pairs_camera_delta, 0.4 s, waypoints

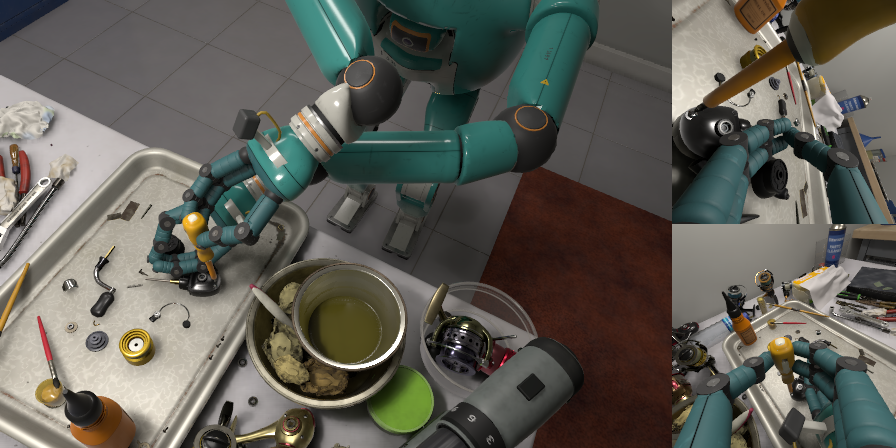R -148 2 566, -78 61 11, -47 -70 54, 16, tips 0 -18 145, 12 15 145, -12 16 145. L -230 47 671, -81 58 -7, -46 -71 -53, 0, tips 0 7 145, 12 -1 145, -12 -2 146. Camera 1375, 9 -58 -81

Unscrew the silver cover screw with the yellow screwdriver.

R: position x=-1 y=+4 z=+4 grip=-15 thumb thumb_x=+0 thumb_y=+23 thumb_z=-11 index index_x=+0 index_y=-20 index_z=-9 middle middle_x=+0 middle_y=-17 middle_z=-8 | L: position x=-1 y=+3 z=+3 rotation rx=+0.2 ry=-0.5 rz=+0.2 thumb thumb_x=+0 thumb_y=-1 thumb_z=-1 index index_x=+0 index_y=-1 index_z=+0 middle middle_x=+0 middle_y=+0 middle_z=+0
